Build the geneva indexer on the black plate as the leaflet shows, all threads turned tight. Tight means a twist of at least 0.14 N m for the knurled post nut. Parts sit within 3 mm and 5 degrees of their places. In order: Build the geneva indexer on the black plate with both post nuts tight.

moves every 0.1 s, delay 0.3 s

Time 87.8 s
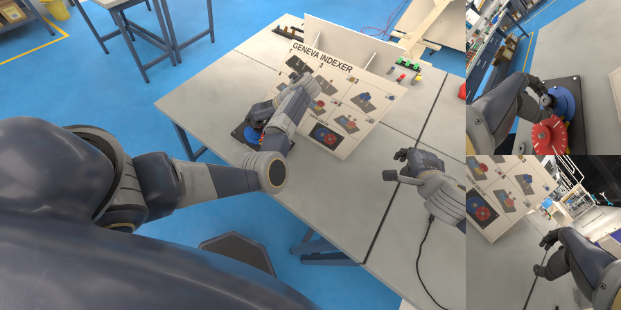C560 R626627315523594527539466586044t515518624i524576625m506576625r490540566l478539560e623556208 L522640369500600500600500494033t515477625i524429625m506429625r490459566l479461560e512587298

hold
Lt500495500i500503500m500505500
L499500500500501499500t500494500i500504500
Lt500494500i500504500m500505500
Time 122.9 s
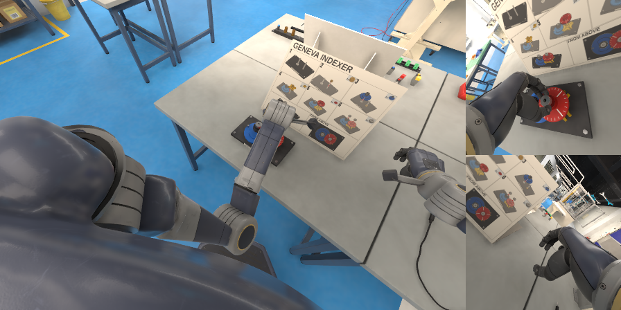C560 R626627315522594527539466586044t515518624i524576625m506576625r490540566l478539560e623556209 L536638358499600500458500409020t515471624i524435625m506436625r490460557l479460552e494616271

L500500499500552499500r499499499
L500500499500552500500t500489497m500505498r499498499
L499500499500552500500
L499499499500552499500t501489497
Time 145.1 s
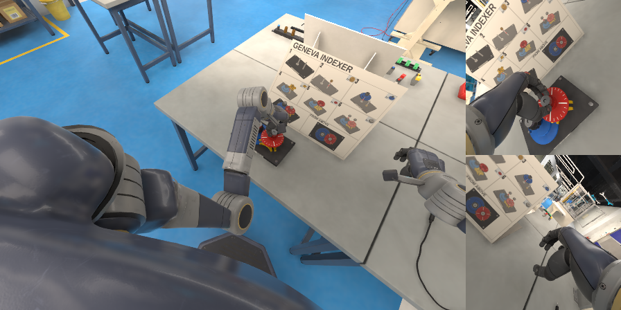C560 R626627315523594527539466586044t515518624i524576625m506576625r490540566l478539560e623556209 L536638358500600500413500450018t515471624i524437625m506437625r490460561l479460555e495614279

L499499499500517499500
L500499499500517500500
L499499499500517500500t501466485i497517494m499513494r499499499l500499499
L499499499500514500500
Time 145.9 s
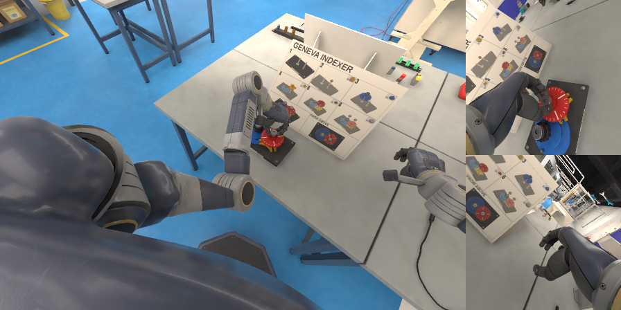C560 R626627315523594527539466586044t515518624i524576625m506576625r490540566l478539560e623556208 L536638358499600500400499496018t519471624i523436626m505438624r490458557l478459551e497609290

L500499499500508500500t496467486i498519493m501512495
L500499499500516500500
L499499499500515500500
L499499499500510500500t495468486i497518494r500499500
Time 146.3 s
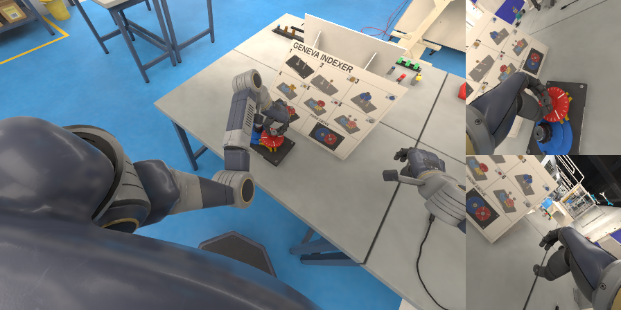C560 R626627315523594527539466586044t515518624i524576625m506576625r490540566l478539560e623556208 L536638358500600500400500501018t519471624i523436626m505439624r490458556l478458551e497609292

Lm500512495
Lt494469487m500511495
hold
L499500499500501500500t493470487i499518494
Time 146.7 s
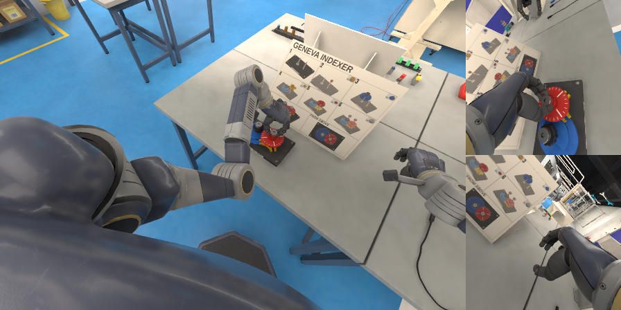C560 R626627315523594527539466586044t515518624i524576625m506576625r490540566l478539560e623556208 L536638358500600500402500518018t519471624i523436626m506438625r490457556l478458551e496607295

hold
hold
L499499499500506500500t492471488i497516494m500511495
L499499499500510500500
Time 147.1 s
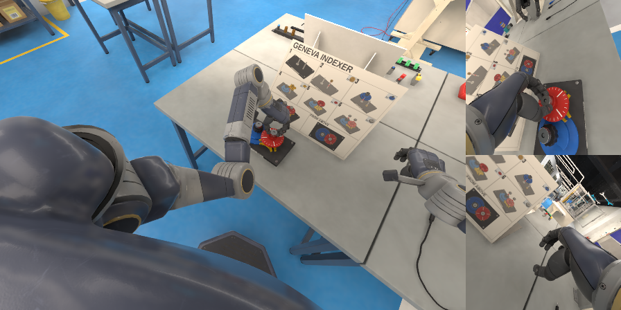C560 R626627315523594527539466586044t515518624i524576625m506576625r490540566l478539560e623556208 L536638358500600500402500519018t518471624i524436626m506438625r490457556l478458551e496607295

Li496514495
hold
L500499500t492471488
Lt492470487m501513494
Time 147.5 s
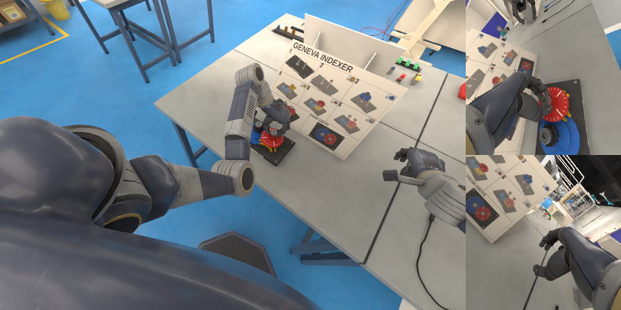C560 R626627315523594527539466586044t515518624i524576625m506576625r490540566l478539560e623556208 L536638358500600499404500526018t518471624i525438625m505437625r490457556l478458551e496606297

L500499501501501500500
hold
hold
L500499501500501499500t495484495i499507498m500507498
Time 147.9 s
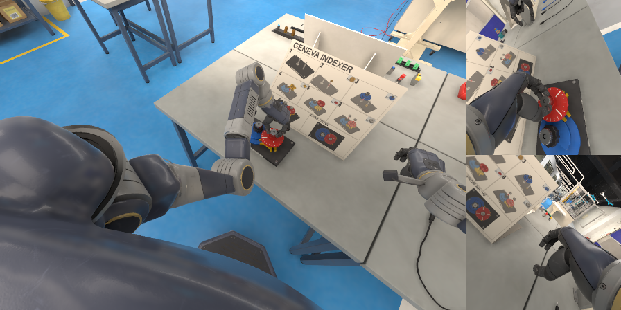C560 R626627315523594527539466586044t515518624i524576625m506576625r490540566l478539560e623556209 L536638358500600500404500527018t517471624i524438625m506437625r490457556l478458551e497606298

Lt500499500i500500501m499500500e504496502
Lt500501500i500498500m500499500
L499498500t499502500i500497500m500497500
L499495500t498503499i500496499m500496499
L498491500t498506500i500492500m500492500r500501502l500501501
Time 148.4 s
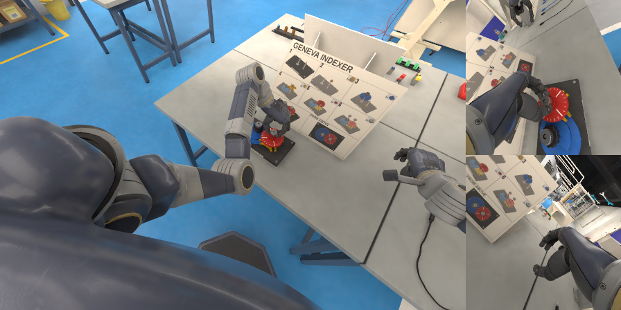C560 R626627315523594527539466586044t515518624i524576625m506576625r490540566l478539560e623556209 L536638358500600500404500528021t518473625i525437626m506436625r490457556l478458551e497605298

L494482501501497500500t497506500i499493500m500494500r500500504l500501504
L488474501503494500500t498503500r500501504l500501503
L477473501505491499500l501501505
L465476502506487498500t500499500r500503504l501501504
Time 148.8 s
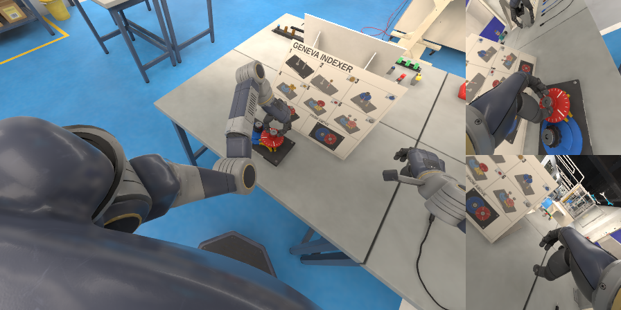C560 R626627315522594527539466586044t515518624i524576625m506576625r490540566l478539560e623556208 L535635358500600500404500527032t517477624i525431626m506430625r490458557l478459552e498605298

L455481504506484497500t500499500r500502504l501501504
L450487505507484496500r500501504e489511493
L448493505507484496500r500500502e488511493
L448496504506484496500r500500502l500500501e486511493
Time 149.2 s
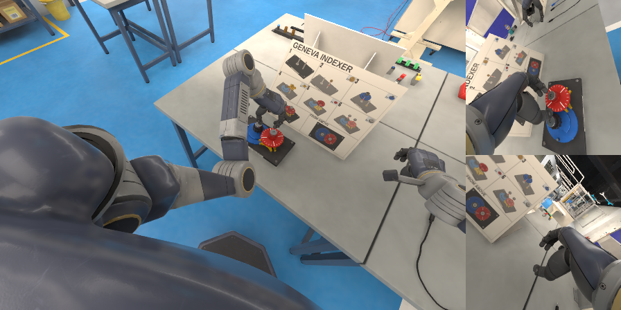C560 R626627315522594527539466586044t515518624i524576625m506576625r490540566l478539560e623556208 L524624360502600508401501511036t515479624i524428626m506428625r490460562l479461558e495608295

L448499505506484496500e485511494
L448502505507484495500e485511494
L451507505506485495500e485512492
L456510504505486495500e486510490
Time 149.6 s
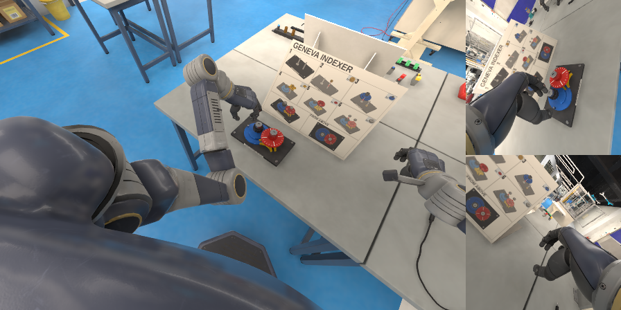C560 R626627315523594527538466586044t515518624i524576625m506576625r490540566l478539560e623556208 L502621362505598520401508486036t515478624i524428626m506428625r490460566l479461559e489614291

L468510503504489496500e490508490
L481508501503493498500
L491505500502497499500
hold
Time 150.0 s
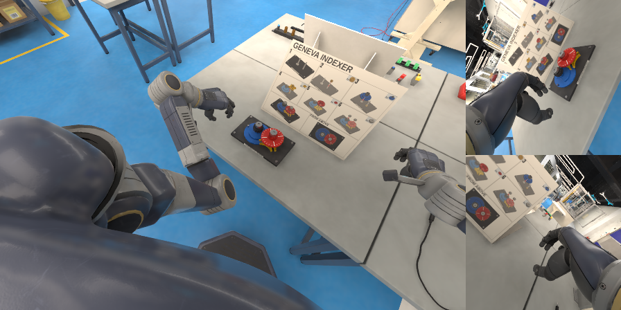C560 R626627315523594527538466586044t515518624i524576625m506576625r490540566l478539560e623556208 L482624365507595530408518466036t515478624i524428626m506428625r490460566l479461560e483618287

hold
hold
hold
hold
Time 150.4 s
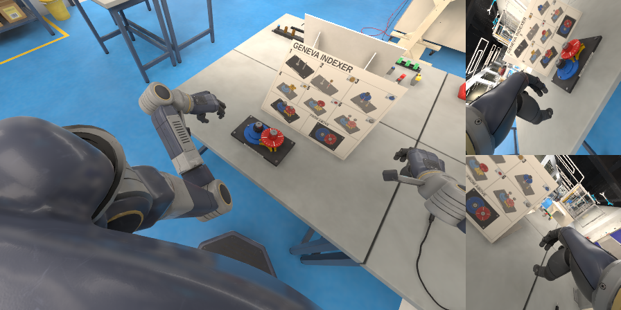C560 R626627315523594527539466586044t515518624i524576625m506576625r490540566l478539560e623556209 L478626365508594532409520463036t515478624i524428626m506428625r490460566l479461560e482619286

hold
hold
hold
hold
